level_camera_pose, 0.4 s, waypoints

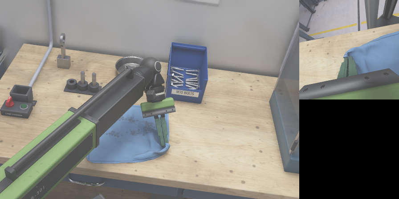R 142 956 902, 26 78 -57, -97 22 -14, 2. Camera 987, 6 65 76, 100 -10 0
R536739476526578443403522486002

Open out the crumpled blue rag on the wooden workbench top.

R534741478525580445403521486000
